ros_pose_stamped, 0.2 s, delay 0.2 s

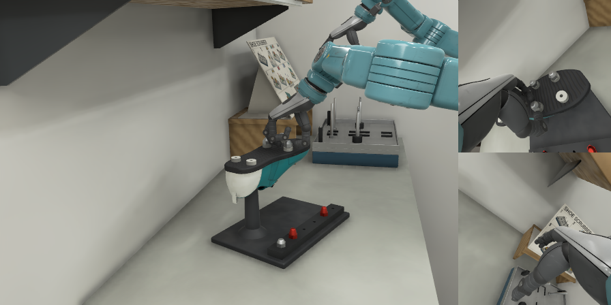R 532 -195 354, 0 0 -100, 100 0 0, 96, tips 15 -12 123, 21 106 124, 4 106 125. L 546 225 195, -1 0 -100, -99 -12 1, 15, tips 17 -25 106, 17 -68 108, 7 -43 72. Base. Camera 196 1125 470, 47 -84 -28, -88 -48 -5
right_pose: {position: {x: 0.5321, y: -0.1953, z: 0.3535}, orientation: {x: -0.707, y: -0.707, z: 0.000, w: 0.000}}
right_gripper: {position: 0.0960}
right_thumb: {thumb_x: 0.0150, thumb_y: -0.0120, thumb_z: 0.1231}
right_index: {index_x: 0.0212, index_y: 0.1056, index_z: 0.1243}
right_middle: {middle_x: 0.0040, middle_y: 0.1063, middle_z: 0.1253}
left_pose: {position: {x: 0.5457, y: 0.2252, z: 0.1946}, orientation: {x: 0.750, y: -0.662, z: -0.002, w: 0.005}}
left_gripper: {position: 0.0153}
left_thumb: {thumb_x: 0.0168, thumb_y: -0.0253, thumb_z: 0.1064}
left_index: {index_x: 0.0171, index_y: -0.0680, index_z: 0.1077}
left_middle: {middle_x: 0.0065, middle_y: -0.0431, middle_z: 0.0715}
base: {forward: 0.0000, left: 0.0000, turn_left: 0.000}

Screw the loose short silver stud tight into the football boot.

right_pose: {position: {x: 0.5324, y: -0.1956, z: 0.3533}, orientation: {x: -0.707, y: -0.707, z: 0.000, w: 0.001}}
left_pose: {position: {x: 0.5438, y: 0.2241, z: 0.1952}, orientation: {x: 0.962, y: -0.272, z: -0.001, w: 0.000}}
left_gripper: {position: 0.0079}
left_thumb: {thumb_x: 0.0178, thumb_y: -0.0303, thumb_z: 0.1064}
left_index: {index_x: 0.0183, index_y: -0.0618, index_z: 0.1077}
left_middle: {middle_x: 0.0057, middle_y: -0.0431, middle_z: 0.0734}
base: {forward: 0.0001, left: 0.0000, turn_left: 0.000}
